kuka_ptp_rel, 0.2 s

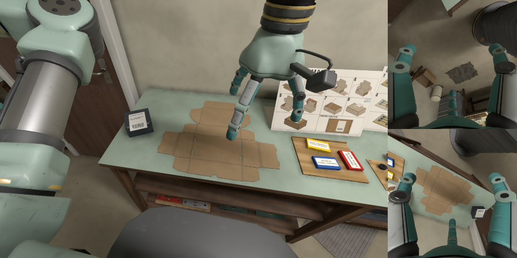R joints 113 21 -74 107 -111 133 133, 379 -58 1245, 0 0 -100, 0 100 0, 142, tips 0 -82 147, 71 41 147, -71 41 147. L joints 108 7 70 109 23 125 105, 267 533 1198, 0 0 -100, 0 -100 0, 142, tips 0 82 147, 71 -41 147, -71 -41 147. Torso joints 427. Base. Head 11 46. Camera 104 12 1463, 67 13 -73, 19 -98 0

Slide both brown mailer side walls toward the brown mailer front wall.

R: PTP_REL {A1 0.07, A2 -0.43, A3 -0.04, A4 -0.21, A5 -0.04, A6 0.03, A7 0.17}
L: PTP_REL {A1 -0.04, A2 0.40, A3 0.16, A4 -0.34, A5 0.16, A6 0.02, A7 -0.01}
SET_base({forward -1.9, left -21.3, turn_left 1.36})
